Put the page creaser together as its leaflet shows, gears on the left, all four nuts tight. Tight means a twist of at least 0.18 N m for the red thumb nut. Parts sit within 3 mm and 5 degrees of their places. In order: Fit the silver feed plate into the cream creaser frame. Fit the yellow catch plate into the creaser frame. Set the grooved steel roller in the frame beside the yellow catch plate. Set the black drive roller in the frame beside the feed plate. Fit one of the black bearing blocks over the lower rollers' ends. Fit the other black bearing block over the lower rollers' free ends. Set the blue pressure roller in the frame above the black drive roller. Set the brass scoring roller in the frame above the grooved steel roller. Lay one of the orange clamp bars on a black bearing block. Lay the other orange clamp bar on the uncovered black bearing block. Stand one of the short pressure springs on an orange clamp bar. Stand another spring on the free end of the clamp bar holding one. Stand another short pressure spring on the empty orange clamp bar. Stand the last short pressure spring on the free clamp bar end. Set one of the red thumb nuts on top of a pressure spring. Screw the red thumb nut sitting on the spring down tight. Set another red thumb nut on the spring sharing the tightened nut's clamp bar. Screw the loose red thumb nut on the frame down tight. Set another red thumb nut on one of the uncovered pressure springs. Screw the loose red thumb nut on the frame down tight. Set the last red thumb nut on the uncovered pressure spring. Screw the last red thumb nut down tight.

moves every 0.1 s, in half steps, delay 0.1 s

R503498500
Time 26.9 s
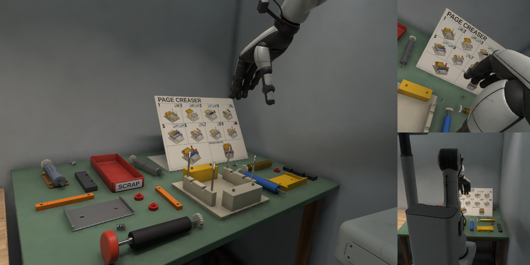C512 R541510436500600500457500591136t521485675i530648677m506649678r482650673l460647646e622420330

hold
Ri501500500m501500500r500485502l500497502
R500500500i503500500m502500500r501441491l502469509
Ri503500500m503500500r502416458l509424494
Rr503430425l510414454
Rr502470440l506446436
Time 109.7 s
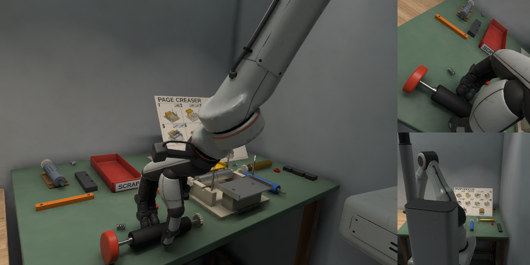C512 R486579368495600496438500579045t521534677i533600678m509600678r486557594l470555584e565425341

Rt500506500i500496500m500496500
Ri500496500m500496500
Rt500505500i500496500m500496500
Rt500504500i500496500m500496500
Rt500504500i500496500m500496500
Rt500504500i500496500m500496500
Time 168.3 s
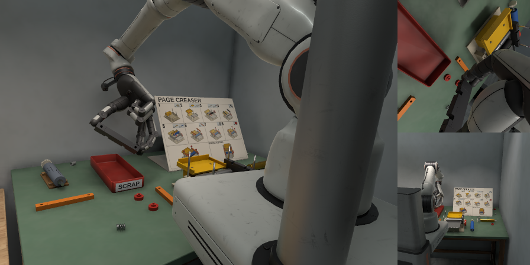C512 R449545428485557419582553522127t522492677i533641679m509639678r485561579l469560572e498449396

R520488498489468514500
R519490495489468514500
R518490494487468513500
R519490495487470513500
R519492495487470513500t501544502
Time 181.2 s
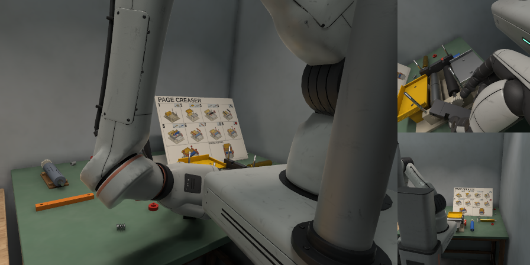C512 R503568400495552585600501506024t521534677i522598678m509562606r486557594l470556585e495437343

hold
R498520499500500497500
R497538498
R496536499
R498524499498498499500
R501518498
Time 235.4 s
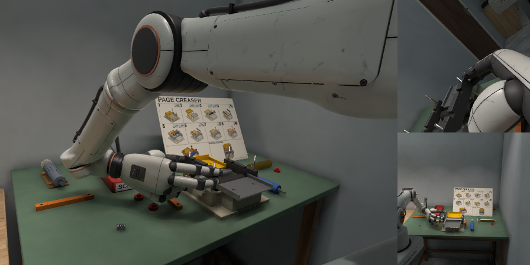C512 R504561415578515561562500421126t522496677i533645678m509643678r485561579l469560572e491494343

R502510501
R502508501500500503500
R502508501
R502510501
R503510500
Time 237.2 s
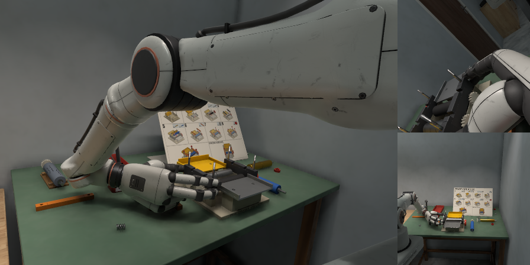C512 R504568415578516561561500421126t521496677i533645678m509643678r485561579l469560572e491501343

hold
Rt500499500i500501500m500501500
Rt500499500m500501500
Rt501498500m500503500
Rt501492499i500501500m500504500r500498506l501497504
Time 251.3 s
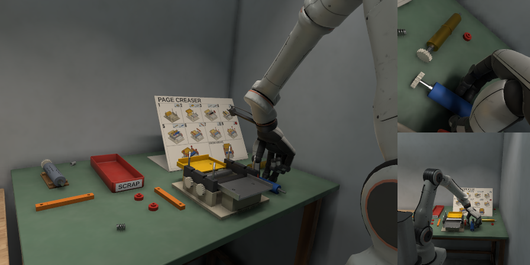C512 R562580450487598489577518561040t521536677i533597678m509597678r486557594l469555585e562451350

hold
Rt500505500i500496500m500494500
Rt500499500i500496500m500494500
Ri500496500m500499499
Ri500496500m500500499
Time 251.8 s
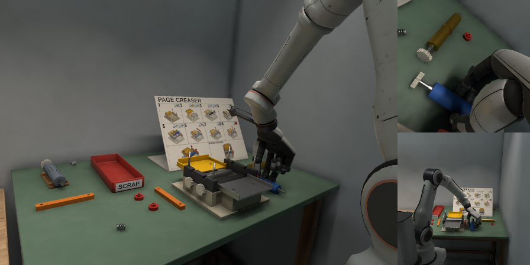C512 R562580450487598489577517561030t521540677i533591678m509590679r486557594l469555585e562451350

R500502497i500499500
Rt501516496i500495498m500492497r500500498l501501498
Rt503531491i499488496m500485495r500500496l501501496
Rt504540485i497482494m499480492r500500496
R501500498r500500496l501501496
Ri497482494r500500496l501501496
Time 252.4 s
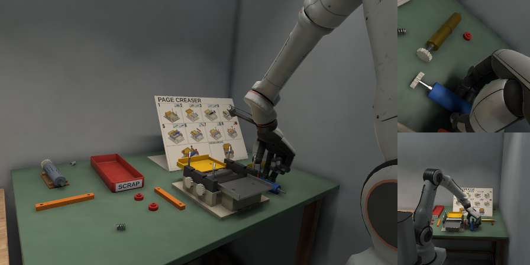C512 R562580450487598489577517561025t522542676i534589677m509589677r486557590l470556581e562451350

Rr500500496
Rr500501496l500501497
R501498498r500501496l500501497
R501490498
R503480500m499480492r499501496l500501497
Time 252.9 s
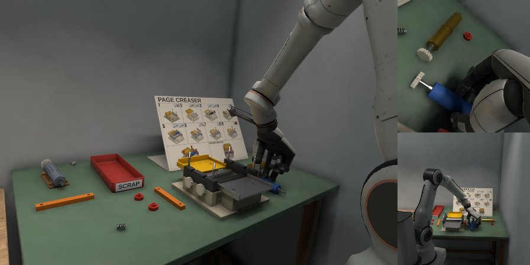C512 R562580450487598489577518561025t521543676i533589677m509589678r486558584l470558576e562451350

R502462501
R499446504500496500500
R486426517500486500500r500502499l500501499
R473412532500474500500
R465414536500468500500
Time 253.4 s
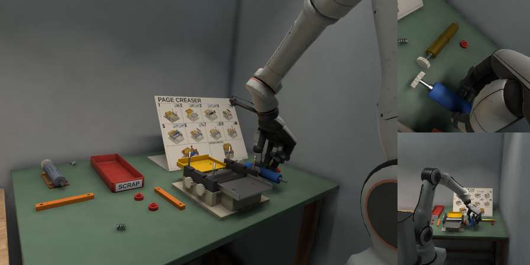C512 R561569452487598488574517565025t521543676i533589677m509589678r486559580l469559573e563449345

R461422533502464501500m499480491r499502499
R459428526502462501500
R460434519502462501500
R463446512502464501500
R465452506503464502500
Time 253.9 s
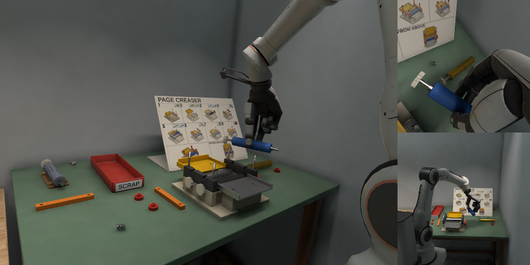C512 R551549461493599485548517586025t521543676i533589677m508589678r485561579l469560573e563448342

R466462499503464502500
R468468493502464501500
R468478485502464501500
R469484478502464501500
R471492469500464503500
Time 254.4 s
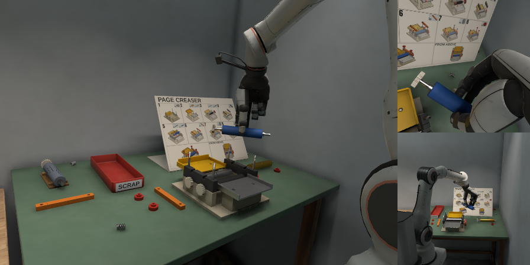C512 R542539460499599484515515598025t522543676i533589677m508589678r485561579l469560573e563447338

R473500463500464503500
R476508459500464503500
R477514452500464503500
R477520444500464503500
R480526438500464503500
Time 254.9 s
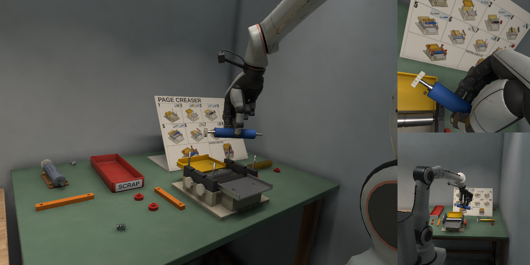C512 R534540451504599486481515597025t522543676i533589677m508589678r485561579l469560573e565445331

R483534431500464503500
R484540426500464503500
R486546421498464503500
R489546426498470503500t503537486
R495544448499480502500
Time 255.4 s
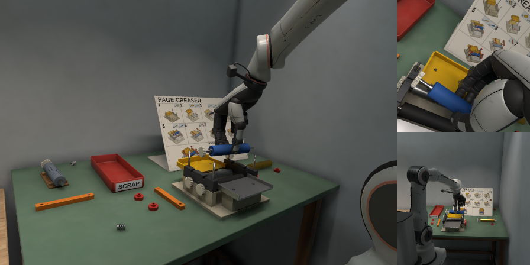C512 R529550432509599489448514584025t522543676i533589677m508589678r485561579l469560573e567444321

R498540470499490502500
R501524488
hold
R501498498499500502500
hold
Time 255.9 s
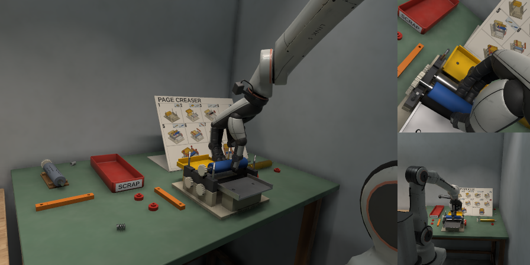C512 R528559425509599490440514579025t521542676i533589677m508589678r485561579l469560573e567443319

R501498498
R501498498
R500502497
R500508497501500498500
R501510496502500497500
R501508496502498497500
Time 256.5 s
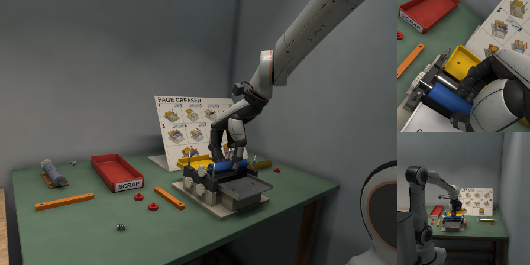C512 R528560425509599490439514578025t521542676i533589677m508589678r485561579l469560573e567443319

R500508497502498497500
R500508497
R500506497
R501502498
R501502498
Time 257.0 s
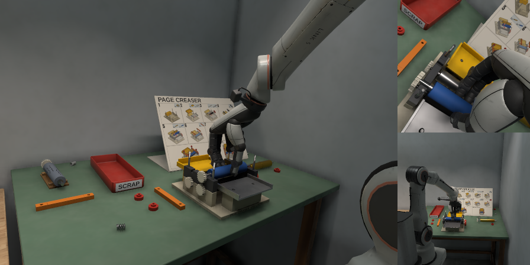C512 R528563424511599491439514578025t521542676i533589677m508589678r485561579l469560573e567443320

R501502498
hold
R501500498
R501502498
R501504498
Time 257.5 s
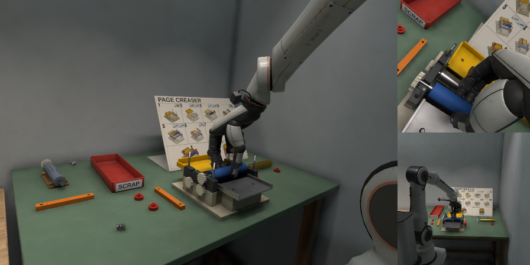C512 R528563424511599491439514578025t521542676i533589677m508589678r485561579l469560573e567443320

hold
R501502498
Rt502537486m499479490
R501498498
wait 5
Rt502535488i498483495m500480491
Rt501517495i499492497m500490496
Rt500499500i499500500m499500500
R501500498501500498500i500501500m499501500
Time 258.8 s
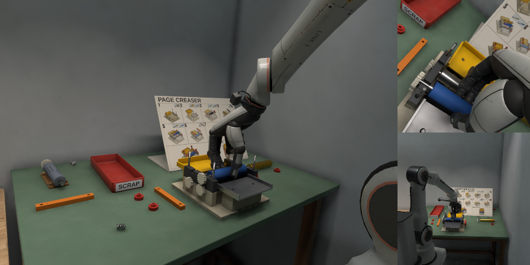C512 R528564424511599491439514578026t521542676i533589677m509589678r485561579l469560573e567443321

Rt500499500i500502500m500501500
Rt500499500i500502500m500502500
Rt500497500i500503500m500503500
Rt500496500i500504500m500505500r500500504l500500503
Rt500497500i501503500r500499506l501497507
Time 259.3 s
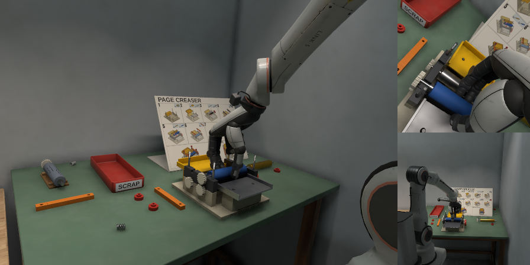C512 R528564424512599491439514578033t521538676i533593678m508593678r485561580l469560573e567443320

Rt500499500m501502500r501495507l502495506
Rr500497508l501497506
Rt501501500r500501505l500500504
Rr500501505l500501504
hold
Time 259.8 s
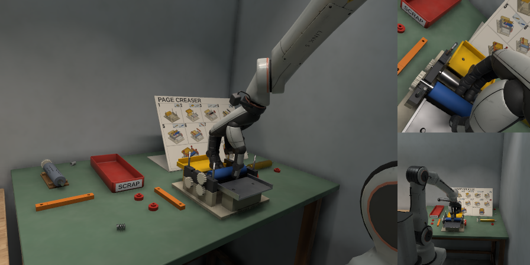C512 R528564424512599491439514578038t521537676i534596678m509596678r486559590l469556582e567443320

hold
R500490500r500499501l501499501
R500480500499500502500r500499501
R500468500
R503460500
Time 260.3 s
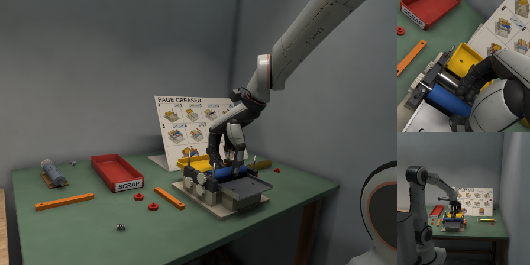C512 R528561424511599491439514578037t521537676i534596678m509596678r486557593l470555584e567443320

R525448497502500501500
R554444496502500504500
R577456512504500505500
R589476536504500505500t500497500i500503500m500502499
R585494561502500504500
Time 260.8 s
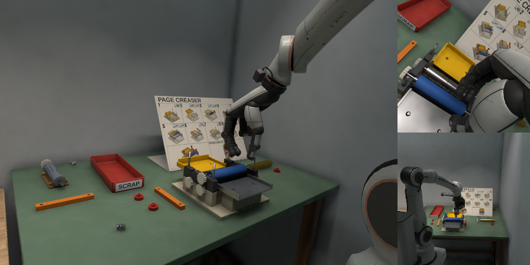C512 R540549426508600494439510578037t522537676i534596678m509596678r486557594l470555584e569443311

R574506578502500504500m500502500
R559516587502500504500
R550522592503500502500
R543526594504500501500
R539530596504502501500
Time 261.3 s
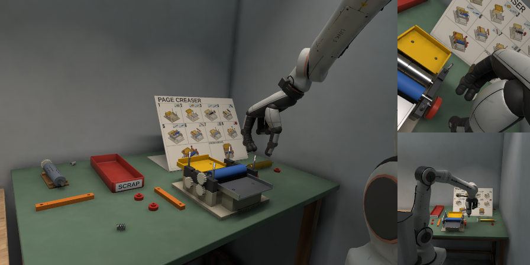C512 R557552448504600496438506578043t521534676i534599678m509598678r486557594l470555584e570445331

R533532597506502502500
R531536597
R526538596506500502500
R522540596
R519540593506500502500
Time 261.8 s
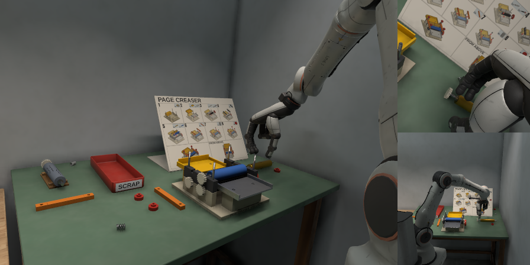C512 R566562475502600497438503578043t521534676i534599678m509598678r486557594l470555584e575455357

R515538585
R511528564506502502500
R507520546
R502508524
hold
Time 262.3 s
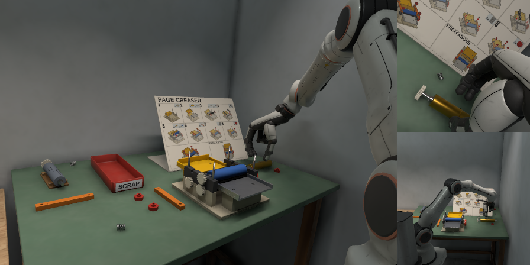C512 R570571494500600498438501578043t521534676i534599678m509598678r486557594l470555584e579469375

hold
hold
hold
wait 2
R497498498
hold
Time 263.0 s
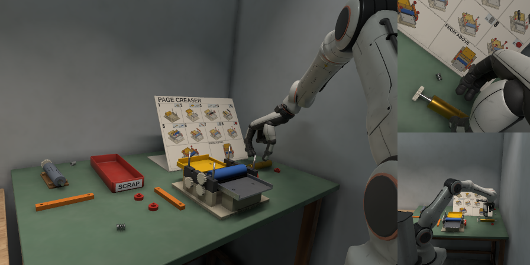C512 R570571494500600500438500579043t521534676i534599678m509598678r486557594l470555584e579470376

hold
hold
R509518502
R518536504
R519538505
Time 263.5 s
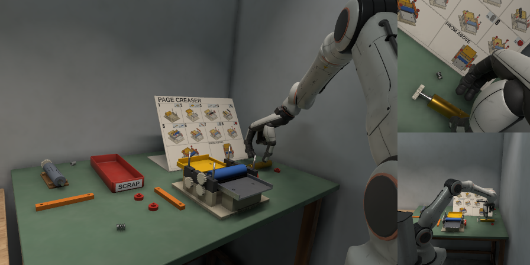C512 R571574494500600500438501579043t521534676i534599678m509598678r486557594l470555584e579470376

R515526504
R510520500
R506516499
R501508498
hold
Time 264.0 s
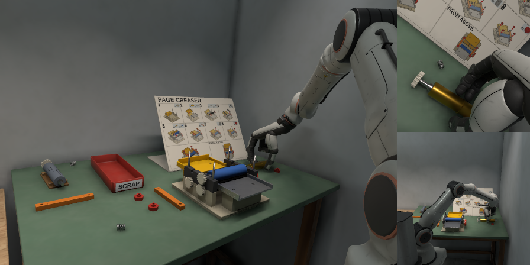C512 R574580495500600500438500578043t521534676i534599678m509598678r486557594l470555584e581474380

hold
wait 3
R500500497
hold
R500502497
Rt500505500i500496500m500495500
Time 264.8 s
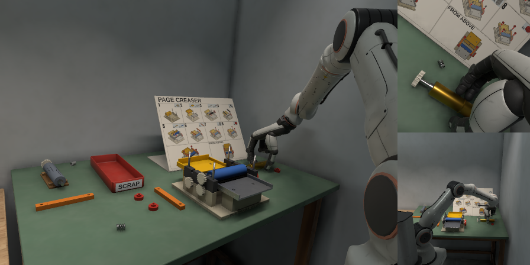C512 R574581495500600500438500579043t521534676i534599678m509598678r486557594l470555584e581474380

hold
Rt500505500i500496500m500495500
Rt500504500i500496500m500495500
Rt500503500i500496500m500495500
Rt500504500i500496500m500495500
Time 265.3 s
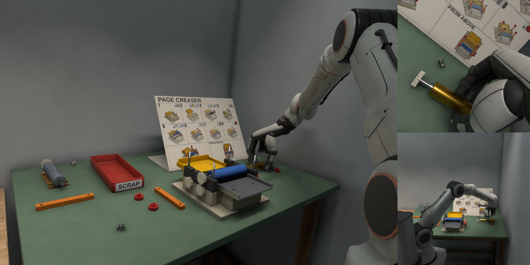C512 R574581495500600500438500579030t522541676i534593678m509591678r486557594l470555584e581474380

Rt500499500i500496500m500499500
Ri500496500
R501500498t500501500i500501500m500498499
R501502498t501516496i499494498m500492497r500500498l500500498
R500504497t503530491i498488496m499485494r500500496l501500496
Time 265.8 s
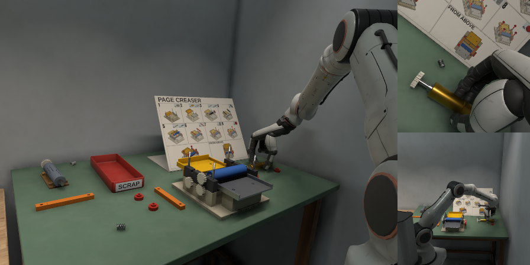C512 R574581495500600500438500579027t522540677i534589678m509590678r486557594l470555584e581474380

Rt504539485i497482494m499481491r500500496
R498502499r500500496l501501496
Rm499481492r500500496l501501496
Rr500501496
Rt503537486r500501496l500501497
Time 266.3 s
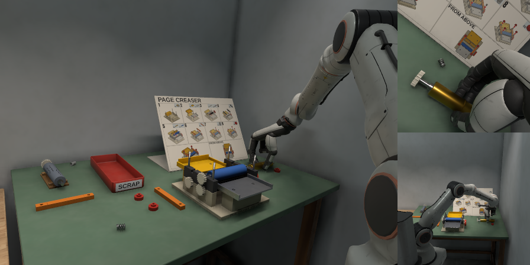C512 R574582495501600499438501578022t522544676i533588677m509588678r486557587l470556578e581475380

Rr500501496l500501497
hold
Rr499501497l500501497
R498494499
R498488499r499502498l500501498
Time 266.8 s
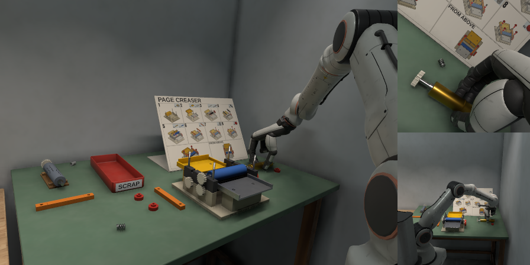C512 R574582495501600499438501578022t522544676i533588677m509588678r486558582l470558574e581475380

R497472498
R498450493
R494434478m499481491r500502498l500501500
R487424452498500499500
R480422431497500498500
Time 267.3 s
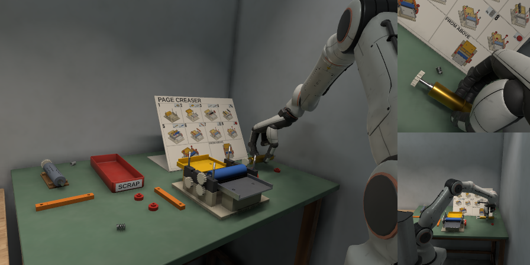C512 R573571492500600500438500579022t522544676i533588677m509588678r486561580l469559572e580470376

R477424419495500496500
R475432415494500495500
R470436415492500497500
R465438415492500497500
R464442413492500497500
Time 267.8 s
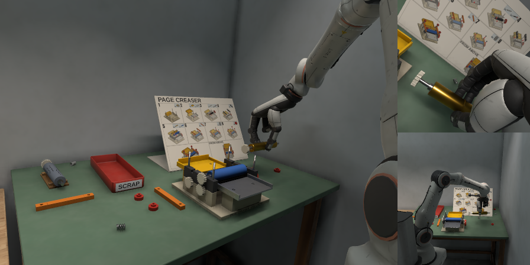C512 R566553470503600497439504579022t522544676i533588677m509588678r486561579l469560572e575454355

R459446412491500495500
R452450412491500495500
R445458414491498495500
R440468415489498494500
R429482422488500493500
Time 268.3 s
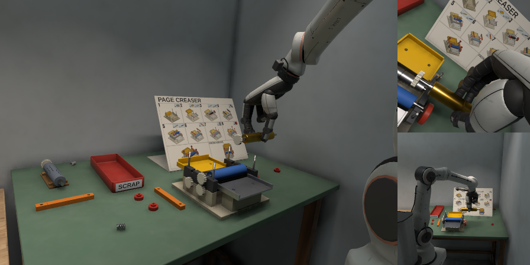C512 R553541447508599492439511579022t522544676i533588677m509588678r486561579l469560572e570445332

R420498433488500493500
R411518448488500493500
R411538468489500494500
R413554491491500495500
R421564507491500495500
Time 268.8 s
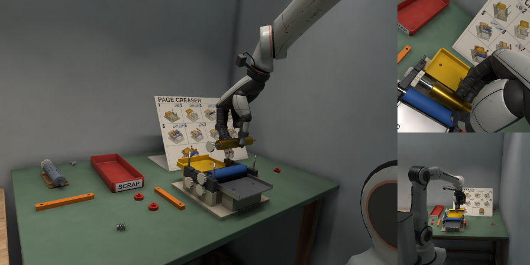C512 R530546433515597483441523577022t522544676i533588677m509588678r486561579l469560572e567444324

R442558513494500498500
R467548510497500500500
R488528506
R497510500
hold
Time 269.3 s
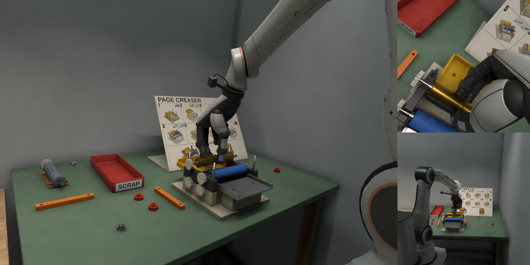C512 R519559435517596478442528576022t522544676i533588677m509588678r486561579l469560572e561447336

hold
hold
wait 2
R503496500
hold
hold
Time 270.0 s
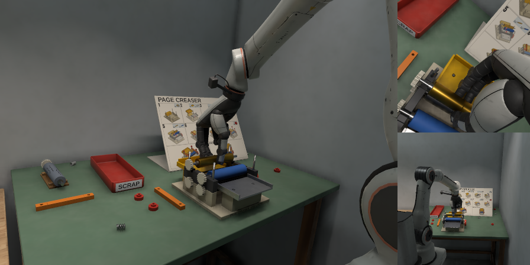C512 R519559435517596479441527576022t522544676i533588677m509588678r486561579l469560572e561447336

Rt502537486
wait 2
R504500498
R506504499
R506506499
R506506499
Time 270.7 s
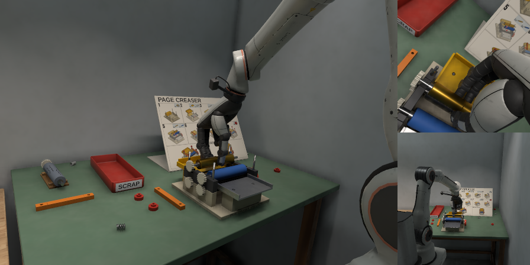C512 R520561435517596479441527576022t522544676i533588677m509588678r486561579l469560572e561447337

R504508498498500499500
R503508500
R503504500
R501500498
hold
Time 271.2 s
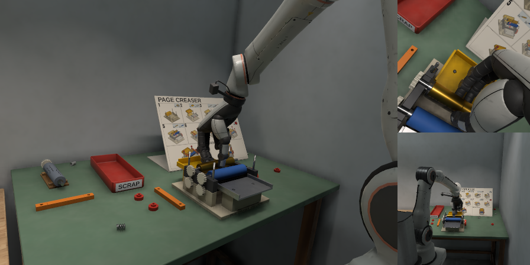C512 R520563435517596478441528576022t522545676i533588678m509588677r486561579l469560572e561447338

R501498498
hold
hold
R498496496
R496496495
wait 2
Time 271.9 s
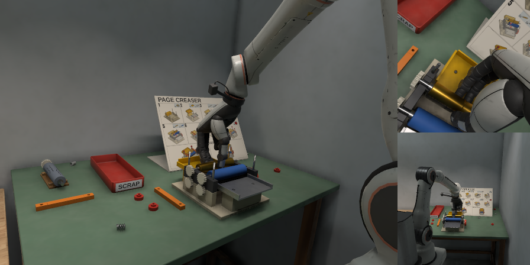C512 R520564435517596478441528576022t522544676i533588677m509588677r486561579l469560572e561447338

hold
R503498500t500519494i499491497m499490496
Rt499500500i500499500m500499500
Rt500499500i500501500m500501500
Rt500499500i500501500m500501500
Rt500499499i500502499m500501499
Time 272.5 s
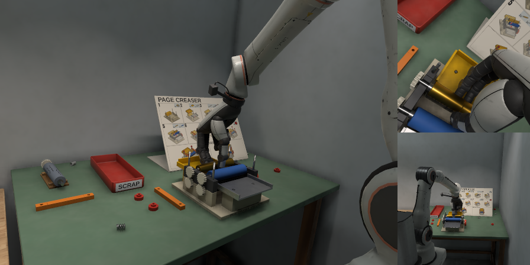C512 R520564435517596478441528576026t522542677i533590678m509589678r486561579l469560572e561447338

Rt500497500i500502500m500501499
Rt500496500i500503500m500502499
Rt500497500m500502499
Rt500499500i499500500
hold
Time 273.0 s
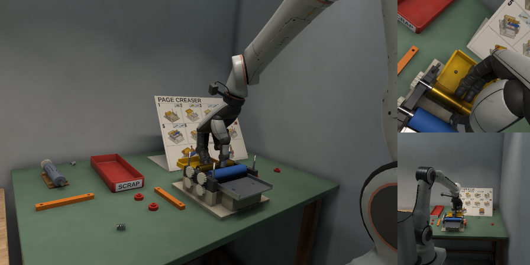C512 R520564435517596478441528576032t521539676i534593678m509593677r486561579l469560572e561447338

Ri500499500m500501501r500499502l500499502
Ri501500500r500495505l500500505
hold
R498494499r500498504l501499502
R498486499l500499502
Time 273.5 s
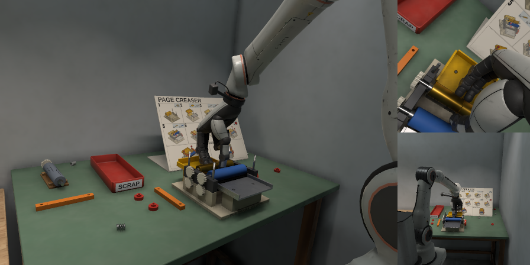C512 R520564435517596478441528576033t521539676i534593678m509594678r486557584l468559576e561447338

R497476500501500498500r500500503
R499466502i500501500r500500503l500500502
R498458503r500500503l502497505
R498456503r500500503l502497505
R497468500r500500503l501498504
